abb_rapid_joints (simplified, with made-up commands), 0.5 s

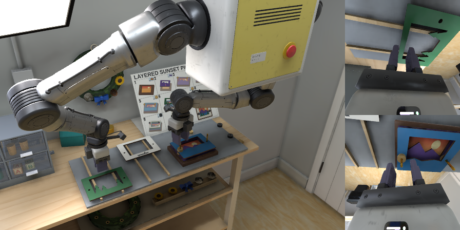R joints 19 9 -76 101 21 -97 63, 249 55 106, -1 0 -100, 25 -97 0, 36. L joints 24 65 -79 104 45 -53 -39, 292 380 65, 0 0 -100, -100 2 0, 21. Torso joints 724. Base. Camera -609 592 814, 74 -43 -51, -50 -87 1
T_ROB_R: MoveAbsJ [18.8,8.7,-75.7,100.7,20.9,-97.0,63.1], v10, fine, tool0;
T_ROB_R: g_MoveTo 36.2;
T_ROB_L: MoveAbsJ [24.4,64.6,-78.7,104.3,45.1,-52.7,-38.7], v10, fine, tool0;
T_ROB_L: g_MoveTo 20.8;
Set_torso [724.0];
Set_base [0.0,0.0,0.0];

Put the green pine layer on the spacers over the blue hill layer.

T_ROB_R: MoveAbsJ [25.1,13.4,-69.3,96.8,28.5,-93.7,54.6], v300, fine, tool0;
Set_base [0.0,0.1,0.0];
